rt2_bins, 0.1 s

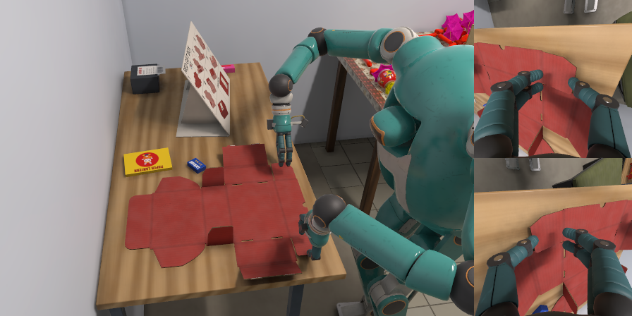R 391 -168 45, 1 45 -89, 1 89 45, 38, tips 0 -32 147, 12 23 146, -12 23 146. L 395 161 42, -1 -45 -89, 0 89 -45, 39, tips 0 33 147, 12 -23 147, -12 -23 147. Base. Camera 674 890 915, -10 -78 -62, -99 13 0

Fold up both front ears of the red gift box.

0 128 130 134 127 128 128 212 128 129 128 128 128 128 128 128 128 128 126 134 129 128 127 207 128 126 128 128 128 128 128 128 128 128 128 128
